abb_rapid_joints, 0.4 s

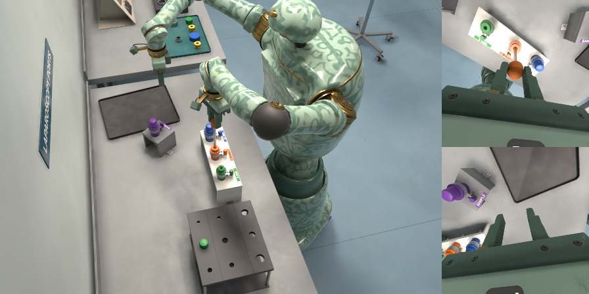R joints 126 51 -115 101 -105 99 -155, 501 -278 233, 1 1 -100, -15 -99 -1, 40. L joints 131 21 -104 112 144 -93 -51, 393 46 277, 1 0 -100, 28 -96 0, 27. Torso joints 285. Base. Camera 686 938 1254, -21 -61 -76, -94 33 0
T_ROB_R: MoveAbsJ [125.8,50.7,-115.0,101.4,-105.1,99.0,-155.5], vmax, fine, tool0;
T_ROB_R: g_MoveTo 40.0;
T_ROB_L: MoveAbsJ [131.1,20.8,-104.5,112.5,144.0,-92.6,-51.3], vmax, fine, tool0;
T_ROB_L: g_MoveTo 27.3;
Set_torso [284.7];
Set_base [0.0,0.0,0.0];

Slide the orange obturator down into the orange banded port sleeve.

T_ROB_L: MoveAbsJ [125.6,20.4,-108.3,115.9,133.7,-86.1,-50.2], vmax, fine, tool0;
T_ROB_L: g_MoveTo 25.3;
Set_base [0.2,0.0,0.0];
